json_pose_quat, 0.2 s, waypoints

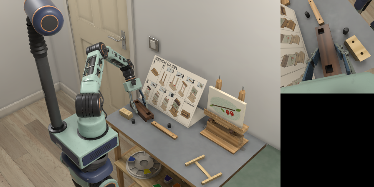R 499 188 28, -11 -56 -82, -98 20 0, 61. Base. Camera -599 -1084 1350, 53 61 -58, 74 -68 -4
{"arm": {"position": [0.499, 0.188, 0.028], "rotation": [0.232, 0.604, -0.738, 0.191], "gripper": 0.061}, "base": [0.000, 0.000, 0.000]}

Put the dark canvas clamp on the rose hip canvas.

{"arm": {"position": [0.500, 0.188, 0.028], "rotation": [0.237, 0.605, -0.735, 0.195], "gripper": 0.021}, "base": [-0.001, 0.000, 0.000]}
